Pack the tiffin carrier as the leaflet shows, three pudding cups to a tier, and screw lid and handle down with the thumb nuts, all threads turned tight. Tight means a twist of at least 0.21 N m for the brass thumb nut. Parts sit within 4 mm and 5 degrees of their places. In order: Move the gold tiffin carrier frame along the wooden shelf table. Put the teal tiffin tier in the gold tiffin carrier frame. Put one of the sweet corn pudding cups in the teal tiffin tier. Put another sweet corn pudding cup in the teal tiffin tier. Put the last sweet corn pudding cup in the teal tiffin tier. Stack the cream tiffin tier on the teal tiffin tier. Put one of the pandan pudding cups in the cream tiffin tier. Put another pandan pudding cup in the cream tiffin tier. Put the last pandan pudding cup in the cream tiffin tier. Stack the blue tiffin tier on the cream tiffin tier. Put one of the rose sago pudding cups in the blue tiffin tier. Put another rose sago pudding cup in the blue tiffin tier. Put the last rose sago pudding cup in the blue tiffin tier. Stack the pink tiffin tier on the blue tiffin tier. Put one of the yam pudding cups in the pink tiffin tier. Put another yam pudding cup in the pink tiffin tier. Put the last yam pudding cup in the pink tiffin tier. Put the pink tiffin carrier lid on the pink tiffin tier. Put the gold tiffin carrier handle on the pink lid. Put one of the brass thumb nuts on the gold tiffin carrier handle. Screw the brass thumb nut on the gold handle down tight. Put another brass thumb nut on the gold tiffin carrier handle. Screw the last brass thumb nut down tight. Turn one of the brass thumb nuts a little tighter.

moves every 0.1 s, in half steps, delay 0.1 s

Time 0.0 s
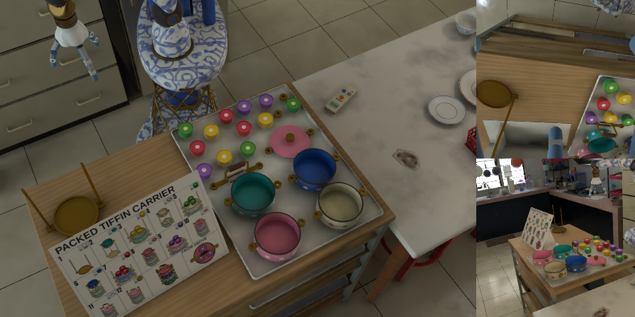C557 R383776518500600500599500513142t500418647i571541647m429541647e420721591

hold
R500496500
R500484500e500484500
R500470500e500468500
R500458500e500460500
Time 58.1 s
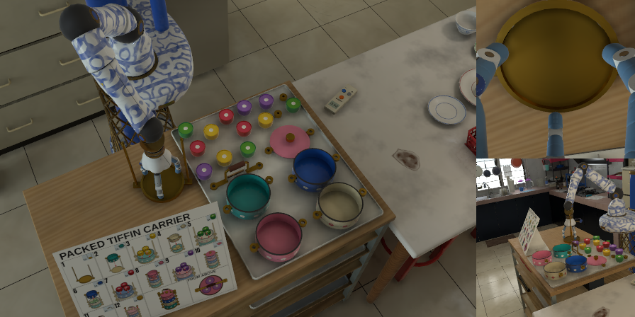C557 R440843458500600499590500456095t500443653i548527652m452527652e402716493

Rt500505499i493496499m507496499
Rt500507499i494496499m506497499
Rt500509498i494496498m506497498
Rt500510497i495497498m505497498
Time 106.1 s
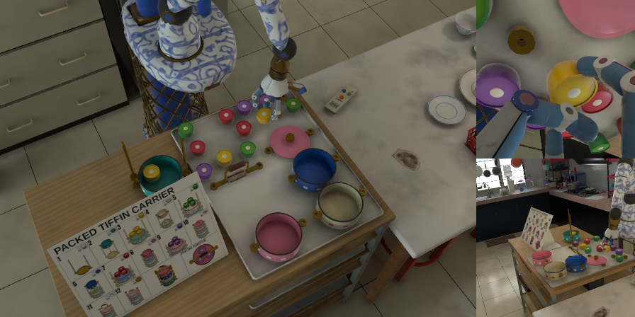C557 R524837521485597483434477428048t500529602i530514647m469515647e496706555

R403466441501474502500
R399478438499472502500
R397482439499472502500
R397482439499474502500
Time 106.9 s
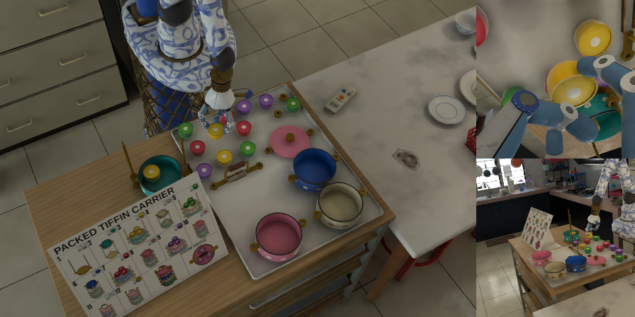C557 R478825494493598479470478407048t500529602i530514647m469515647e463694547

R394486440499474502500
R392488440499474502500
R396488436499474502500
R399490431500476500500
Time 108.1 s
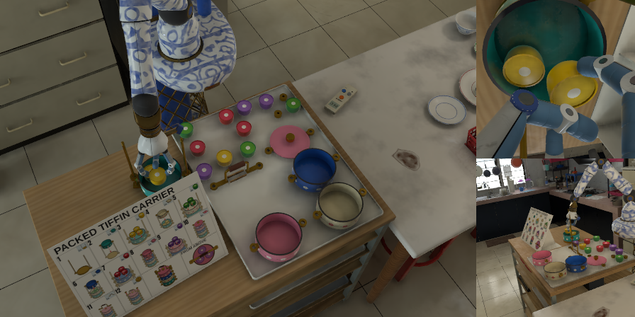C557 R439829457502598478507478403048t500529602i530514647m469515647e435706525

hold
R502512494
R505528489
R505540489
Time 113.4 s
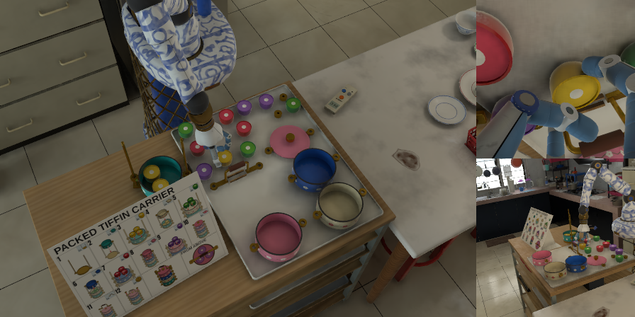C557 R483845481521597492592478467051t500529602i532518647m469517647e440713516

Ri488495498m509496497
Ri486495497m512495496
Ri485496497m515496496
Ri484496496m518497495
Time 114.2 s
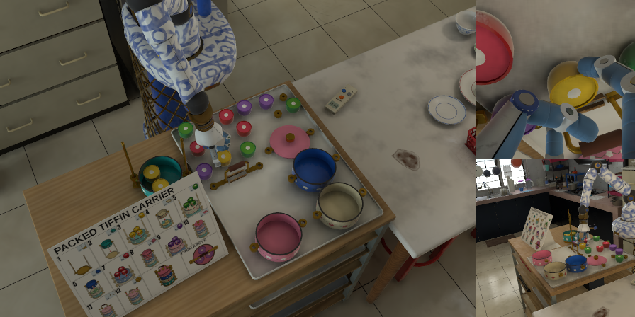C557 R483845481521597492592478467048t500529602i530515647m470516647e440713516

R494456500500498500500
R468440501500486500500
R439436501501474498500
R410448501502462499500
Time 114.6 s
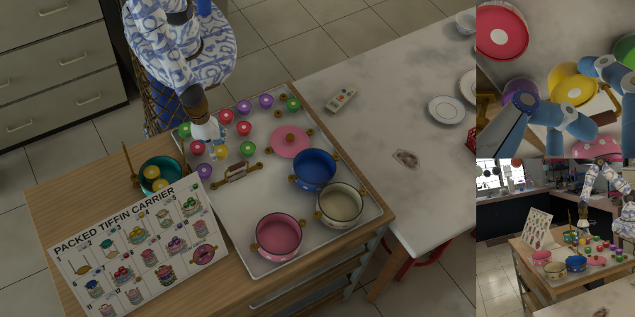C557 R476833481522597494594477476048t500529602i530515647m470516647e429708524

R394464499502454501500
R388472491502450501500e396524536
R391474481502446499500
R405474454501444498500
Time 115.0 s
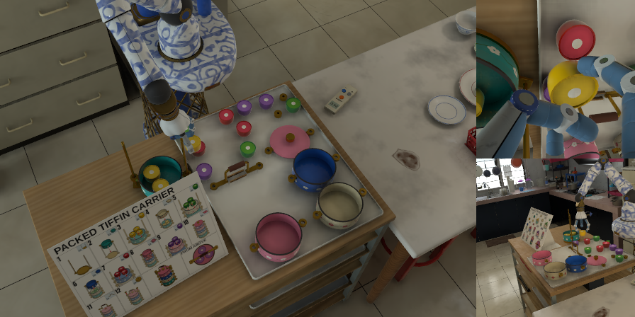C557 R453826479523597503597477512048t500529602i530515647m470516647e407713533

R425480426500442500500
R451494409500442500500
R474510409500448500500
R490528441499468502500
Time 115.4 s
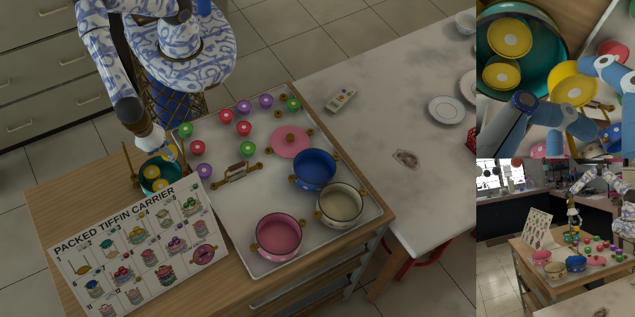C557 R441824462521597512583476550048t500529602i530515647m470516647e400727523

R498538477499488502500
R499524496
R498508499
hold
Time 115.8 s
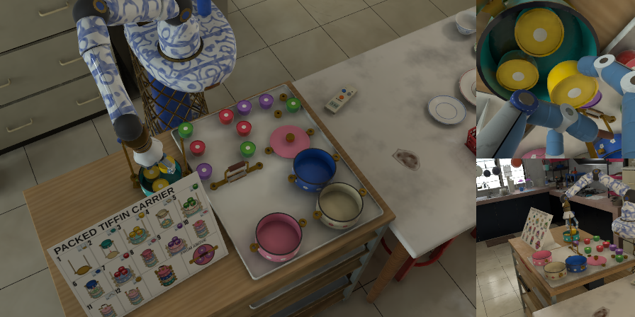C557 R441829459519597513581477555048t500529602i530515647m470516647e401731519

R502500501
hold
hold
R505514497
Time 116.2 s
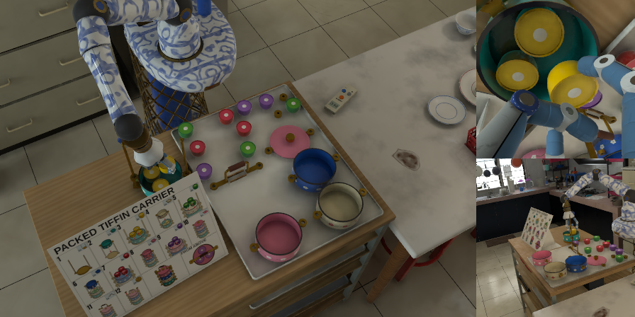C557 R441829459519597513581477555048t500529602i530515647m470516647e401731519

R507528496
R507540498
R504544501
R502536501
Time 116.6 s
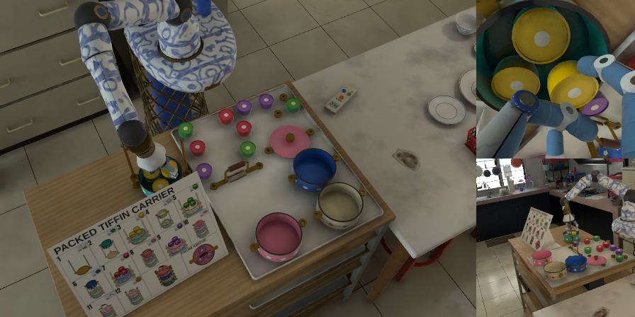C557 R442838459519597513581477554048t500529602i530515647m470516647e401735516

R500524500
R500512500
hold
hold
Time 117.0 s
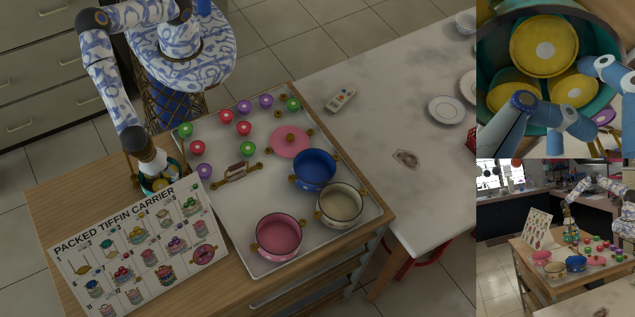C557 R442841459519597513581477554048t500529602i530515647m470516647e401737515

hold
Ri508505500m495503500
Ri510506500m492505500
Ri510506499m489506499
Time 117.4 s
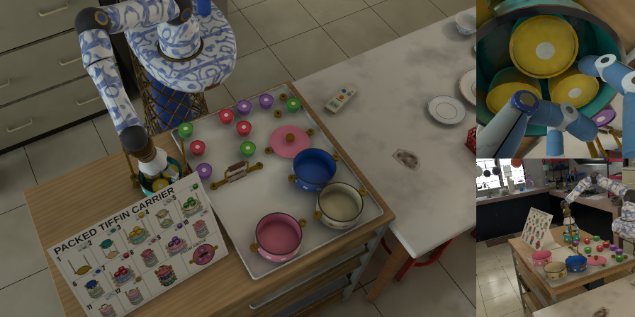C557 R442841459519597513581477555054t500529602i535518647m467518647e401737515

Ri508504499m494503500
hold
Ri504501501m497500502
Ri501500502m499498502
Ri498498502m500497502
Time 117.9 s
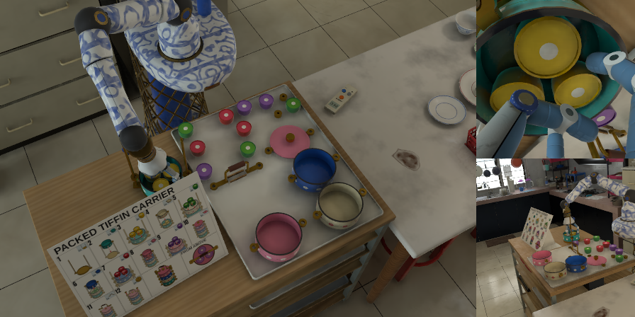C557 R442841459519597513581477555058t500529602i538519647m465520647e401737515

Ri496497502m502496501
Ri493496501m504497500
Ri497499499m503500498
Ri499502498m500502498
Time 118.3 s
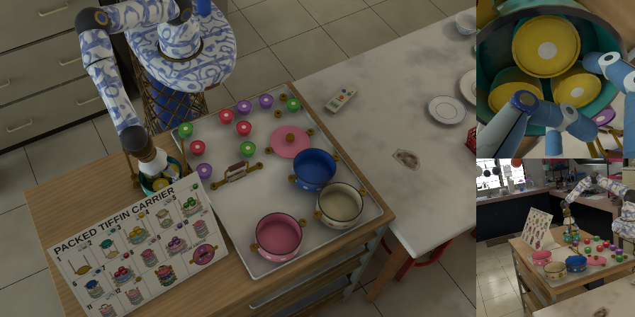C557 R442841459519597513581477555052t500529602i534516649m467516648e401737515

Ri501503498m499503499
R500496500m498503500
R497478497
R495452496i501501500
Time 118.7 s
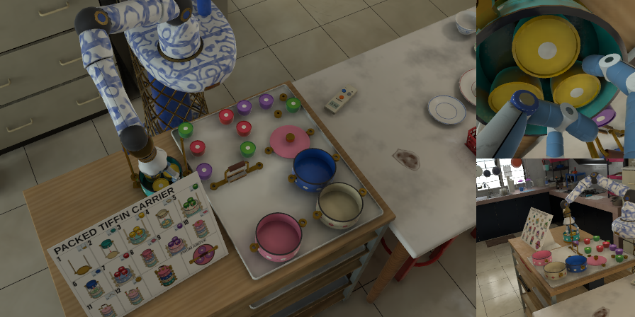C557 R442840459519597513581477555054t500529602i534518647m467519647e401736515

R502422499500506500500e502464523
R512400503500512500500
R520388504502516499500i500501500
R529386500503518497500
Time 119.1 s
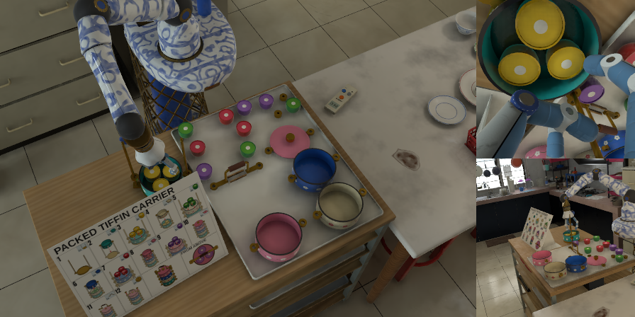C557 R443822458520597511584478550055t500529602i534519647m467519647e403725522

R542390498503518497500
R557396498503520497500
R581422494501520496500
R603450490501516496500e544484484
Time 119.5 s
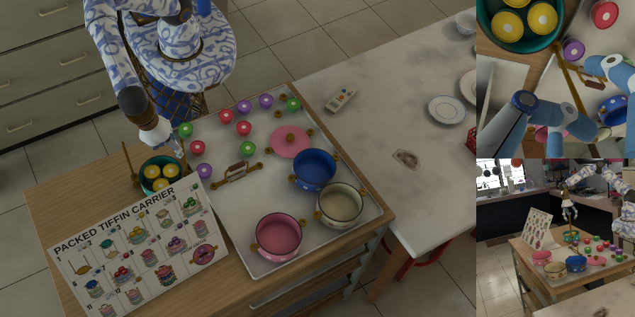C557 R454799458523597509590475537055t500529602i534520647m466519647e411715526

R614474481501514498500e549500466
R614492473501514498500
R614502466501514496500
R614508464501514496500
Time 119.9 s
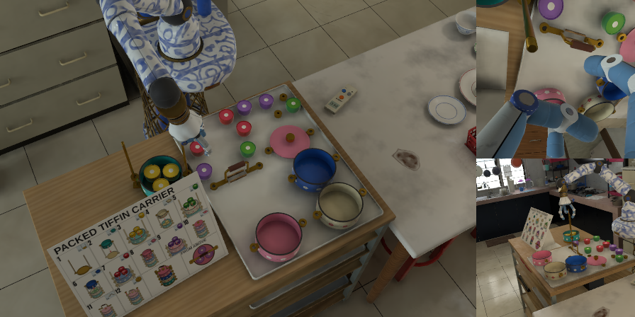C557 R478794453525597507593474526055t500529602i534520647m466519647e424717516

R612514464499514498500
R612516464497514497500
R612520464499514498500
R612522464499516498500
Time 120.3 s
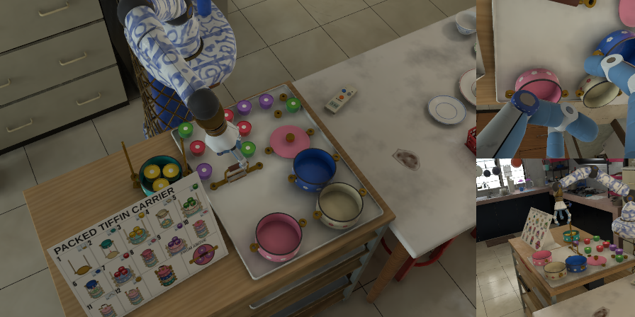C557 R503797445527596505595472516055t500529602i534520647m466519647e441725506

R614526466497520497500
R612528472497524495500
R613534476497526495500
R612540480497530495500
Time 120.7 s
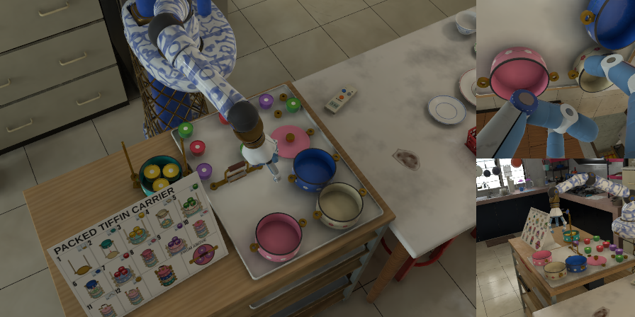C557 R528803439529596502596471501055t500529602i534520647m466519647e460735500

R610546488497536495500
R607550496495540494500
R603560505495544494500
R597568511495546494500e565536514
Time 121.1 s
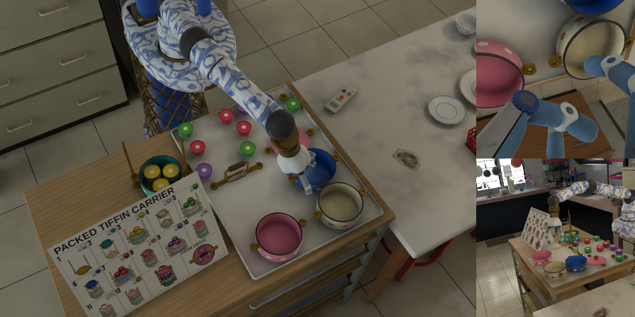C557 R552814437531595493592468476055t500529602i534520647m466519647e479745501

R582578513495542494500e557540512
R563582514495536494500
R537570509495522494500
R512552501497508497500
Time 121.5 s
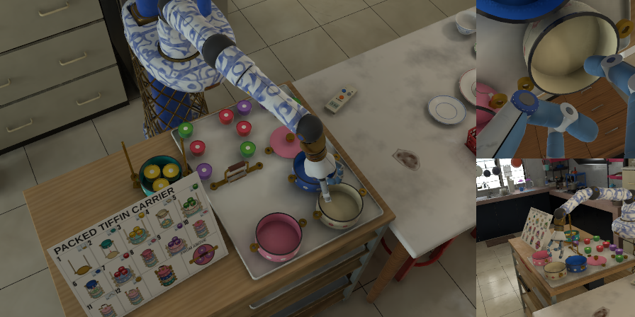C557 R567828440530594483581465453055t500529602i534520647m466519647e488752503

R500530500
hold
hold
hold
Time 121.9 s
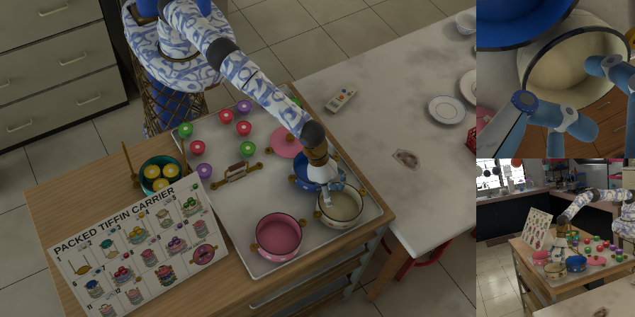C557 R569835440531593481579464451055t500529602i534520647m466519647e490754503

Ri511507500m490506500
Ri516509501m484509501
Ri516509500m484509500
Ri516509499m484509499
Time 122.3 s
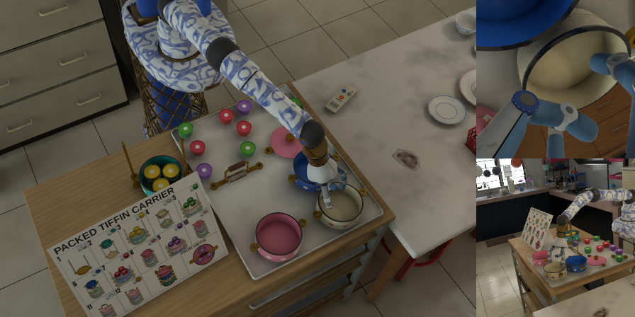C557 R569835440531593481579464451072t500529602i545526648m456525648e489754503

Ri516509497m484509497
Ri515508497m485509497
Ri511507498m488507498
Ri508505498m492505498
